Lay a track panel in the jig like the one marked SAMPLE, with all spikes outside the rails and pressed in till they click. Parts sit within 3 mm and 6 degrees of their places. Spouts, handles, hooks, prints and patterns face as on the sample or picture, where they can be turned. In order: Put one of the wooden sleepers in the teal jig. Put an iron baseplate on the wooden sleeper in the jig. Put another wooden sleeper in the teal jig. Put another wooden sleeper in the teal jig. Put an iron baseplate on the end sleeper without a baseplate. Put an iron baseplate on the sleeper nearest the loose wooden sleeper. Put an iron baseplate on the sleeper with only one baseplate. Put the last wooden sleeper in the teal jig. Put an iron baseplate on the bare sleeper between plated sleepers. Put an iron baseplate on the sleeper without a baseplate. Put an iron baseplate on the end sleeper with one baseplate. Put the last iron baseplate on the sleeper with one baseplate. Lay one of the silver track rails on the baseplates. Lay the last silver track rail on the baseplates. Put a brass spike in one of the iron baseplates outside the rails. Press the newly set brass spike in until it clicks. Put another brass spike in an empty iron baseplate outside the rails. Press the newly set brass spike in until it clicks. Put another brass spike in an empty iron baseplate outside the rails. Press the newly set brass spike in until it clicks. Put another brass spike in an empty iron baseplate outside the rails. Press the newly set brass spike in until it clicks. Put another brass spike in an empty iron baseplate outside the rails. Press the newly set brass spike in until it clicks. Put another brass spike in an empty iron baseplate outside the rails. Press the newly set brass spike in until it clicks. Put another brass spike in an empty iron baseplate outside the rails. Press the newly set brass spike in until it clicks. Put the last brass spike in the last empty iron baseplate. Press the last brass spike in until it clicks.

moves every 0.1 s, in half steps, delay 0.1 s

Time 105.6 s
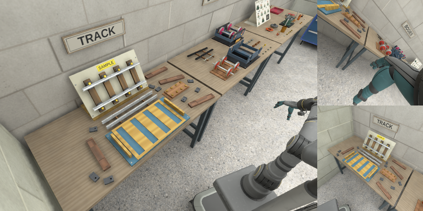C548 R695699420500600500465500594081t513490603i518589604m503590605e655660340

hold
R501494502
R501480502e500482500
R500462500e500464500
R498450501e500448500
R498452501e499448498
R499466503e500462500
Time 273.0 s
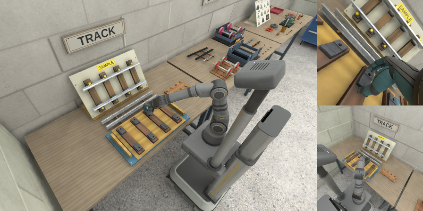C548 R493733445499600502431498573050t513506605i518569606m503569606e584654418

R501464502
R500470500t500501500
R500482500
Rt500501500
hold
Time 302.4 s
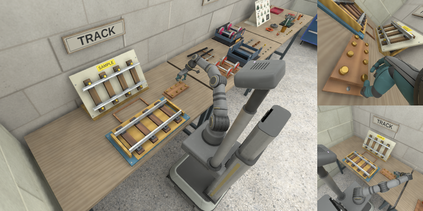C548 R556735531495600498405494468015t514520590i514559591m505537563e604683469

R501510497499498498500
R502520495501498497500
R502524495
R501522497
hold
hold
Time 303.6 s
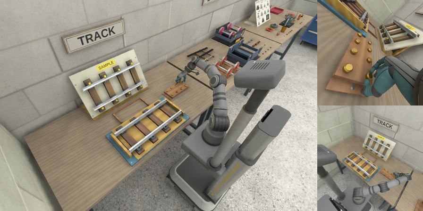C548 R556739531496600499405496468011t514522590i514556591m505536562e604683469

Ri500495500
Rt500501500i501495500
Rt500499499i500499499
Rt500502498i500498498m500500498
Rm500500497
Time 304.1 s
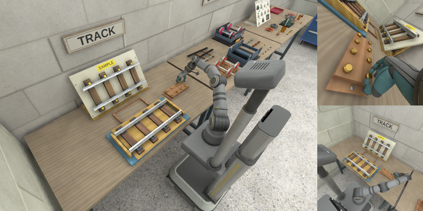C548 R556739531496600499405495468008t514523590i515552592m505536562e604683469

Rt501504499i501496499
Rt500503500m500500497
R500494500m500500497
R500488500
R500478500m500500497
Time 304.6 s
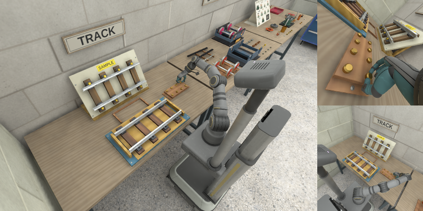C548 R556739531496600499405496468007t514525590i515552592m505537558e604683469

R496470497
R489460483500496500500
R475456463500492500500m500501498
R457462439500486500500e501458470
R441470418498482501500
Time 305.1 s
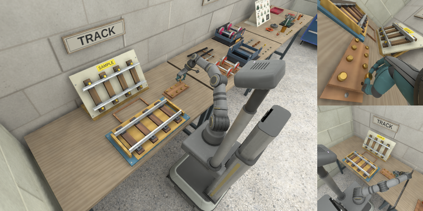C548 R554732527496600499406495465007t514525590i515552592m505537555e604680467

R431478403498480501500
R426484395498480501500
R424490391500480500500
R423494389500480500500
R423496389500478500500
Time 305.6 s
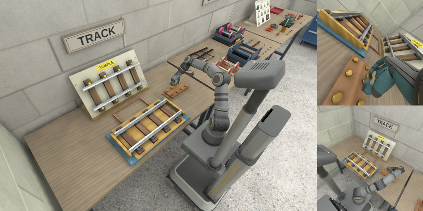C548 R540729508496600498412495453008t514525590i515552592m505538554e603670459

R422496388498478501500
R422496388498478501500
R423496389498478501500
R424496391500480500500
R429496395500480500500
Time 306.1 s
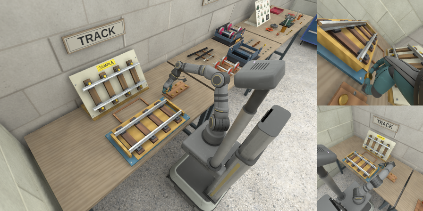C548 R522728483496600497421495439008t514525590i515552592m505538554e597663450

R436496405500482500500
R445498421498484501500
R460504444t501503498
R475508463498494501500
R488508482
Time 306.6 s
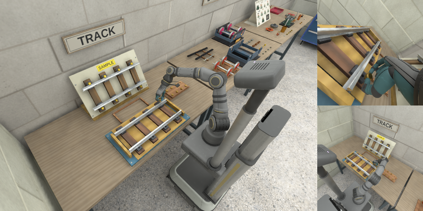C548 R512728468496600496427495432007t515525590i515552592m505538554e593662448

R496504493501498502500
R499502498
hold
R501500502500500500500
hold
R499502503
R498508501
